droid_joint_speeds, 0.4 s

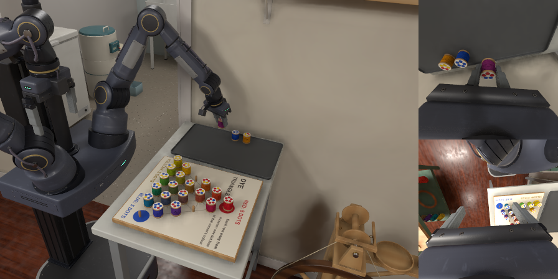R joints -40 -21 -5 101 -20 111 29, 220 -240 371, 0 0 -100, 0 100 0, 110. L joints -12 29 -37 106 -37 32 77, 458 414 69, 15 36 -92, -92 39 0, 32. Torso joints 521. Base. Camera 813 -786 791, -27 79 -55, 94 35 4

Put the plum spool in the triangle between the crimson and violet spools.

[0.00, 0.00, 0.00, 0.00, 0.00, 0.00, 0.00, 0.00, -0.38, -0.17, 0.17, 0.11, -0.15, 0.25, 0.10, 0.78, 0.000, 0.000, 0.000, 0.000]
